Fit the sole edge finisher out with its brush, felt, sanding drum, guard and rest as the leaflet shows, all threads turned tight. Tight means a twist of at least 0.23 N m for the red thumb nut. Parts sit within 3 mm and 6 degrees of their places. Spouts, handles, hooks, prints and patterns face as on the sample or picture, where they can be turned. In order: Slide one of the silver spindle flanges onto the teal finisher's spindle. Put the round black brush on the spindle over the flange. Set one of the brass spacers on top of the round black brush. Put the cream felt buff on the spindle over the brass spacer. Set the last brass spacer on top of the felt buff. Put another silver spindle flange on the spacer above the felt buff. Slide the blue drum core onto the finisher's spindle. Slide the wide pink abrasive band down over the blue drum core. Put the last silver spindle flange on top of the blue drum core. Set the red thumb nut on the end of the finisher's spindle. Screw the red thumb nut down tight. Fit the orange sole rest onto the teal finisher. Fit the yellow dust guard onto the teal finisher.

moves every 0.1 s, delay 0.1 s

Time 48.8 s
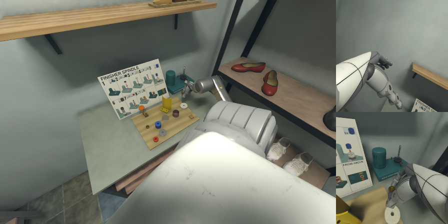C550 R528642414454588511525501597007t517534622i518567624m507548572r489545564e589624312 L393530279510543590595522479104t509510633i525388635m506387635r489387631e360570187 E447550

R505483546500505500500t500505499m500500497r500501497e486488539
R505483547500505499500t500506499e485487539
R506484547501505499500t500506498m500501498e484486538
R506484547501505500500e483485536
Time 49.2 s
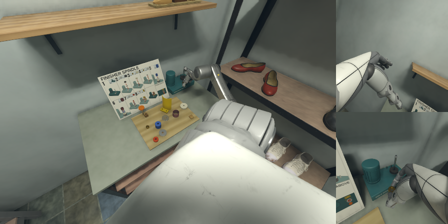C550 R531636435455588514532501595007t517534622i519567624m507548569r489546561e583618329 L393530279510543590595522479104t509510633i525388635m506387635r489387631e360570187 E447550

R505484546501505500500e482482536
R505484546501505499500e481480536
R506483546501505499500e479478535
R505484546501505499500e482472535
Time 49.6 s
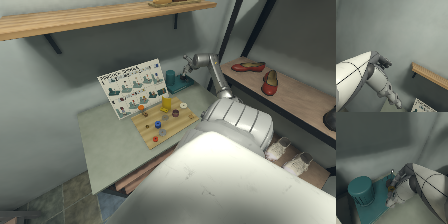C550 R534629457456588517538502592007t517534622i519567624m507549568r489546561e575609345 L393530279510543590595522479104t509510633i525388635m506387635r489387631e360570186 E447550

R504485542502505499500e487468532
R505488535502504499500e489469527
R504496523e491479517
R502505512501502499500e494490509
